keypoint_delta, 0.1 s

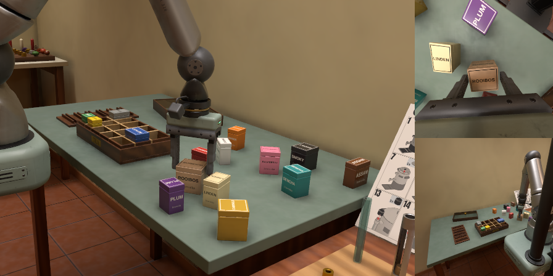R -18 355 901, 0 100 0, -95 0 31, 70. Base. Camera 411, 1 31 95, 100 -4 0

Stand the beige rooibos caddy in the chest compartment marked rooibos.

R500500500462500513538500487 B500500500
